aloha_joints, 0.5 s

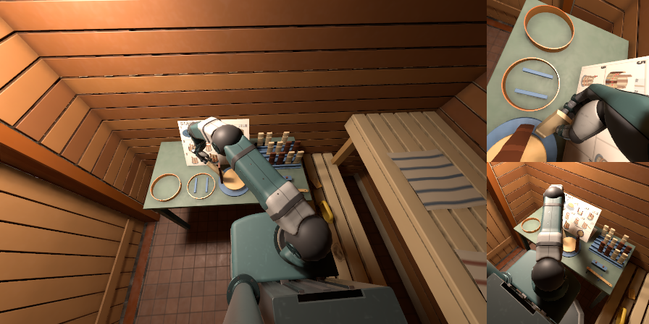R joints -35 73 57 54 -26, 536 334 925, -33 -55 -76, 36 68 -64, 17, tips 15 31 124, 24 63 125, 6 62 125. Torso joints 807. Base. Head -4 58. Camera 9 169 1744, 53 -4 -85, -7 -100 0
[-0.614, 1.270, 0.994, 0.939, -0.448, 0.18, 0.015, 0.031, 0.124, 0.024, 0.063, 0.125, 0.006, 0.062, 0.125, 0.807, 0.000, 0.000, 0.000, -0.067, 1.011]

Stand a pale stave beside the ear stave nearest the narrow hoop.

[-0.595, 1.201, 1.114, 0.888, -0.466, 0.18, 0.015, 0.030, 0.124, 0.024, 0.063, 0.125, 0.006, 0.063, 0.125, 0.807, 0.000, 0.000, 0.000, -0.068, 1.011]
